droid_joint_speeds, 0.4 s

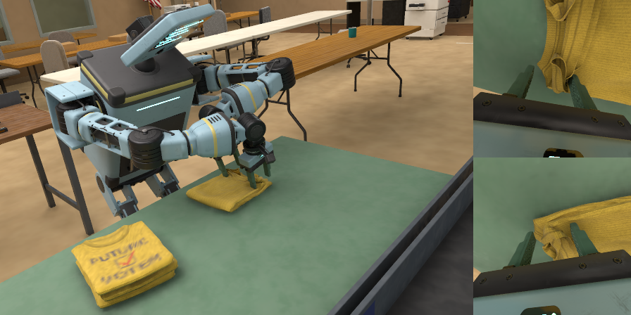R joints 111 -6 -87 67 -90 81 71, 487 142 834, -12 21 -97, 0 -98 -21, 60. L joints 126 29 -108 134 -98 89 105, 348 140 835, 8 22 -97, 2 -98 -22, 61. Torso joints 364. Base. Camera 1358 -672 1453, -70 58 -41, 67 74 -10

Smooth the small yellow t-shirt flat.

[-0.02, 0.00, -0.01, -0.01, -0.01, -0.02, -0.01, 0.45, 0.00, 0.00, 0.00, 0.00, 0.00, 0.00, 0.00, 0.45, 0.000, 0.000, 0.000, 0.000]
